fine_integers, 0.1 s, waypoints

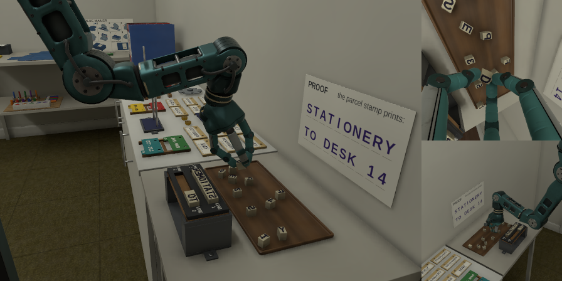R 507 -37 837, 42 -16 -90, 68 -60 42, 14, tips 0 -28 152, 7 4 153, -8 5 152. Base. Camera 236 -663 1173, 27 88 -39, 96 -29 0
50743,-3715,83738,25106,11837,4560,1392,0,-2819,15239,744,429,15286,-780,450,15214,0,0,0

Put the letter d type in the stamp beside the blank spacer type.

45547,-5658,87257,29423,283,4584,0,0,-2096,15078,199,161,15008,-457,266,15055,2,0,-1
